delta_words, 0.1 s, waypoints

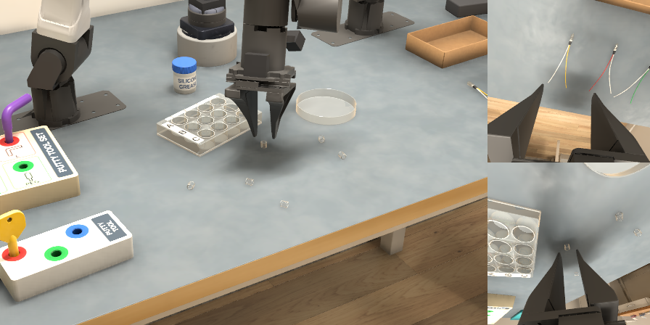R 39 558 962, -4 95 -31, 97 -3 -23, 24. L 417 474 1101, -2 100 2, 84 1 54, 75. Camera 1386, 1 54 84, 100 -2 0

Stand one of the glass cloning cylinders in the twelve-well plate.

R right 0 tipaway 0 close 4 L right 0
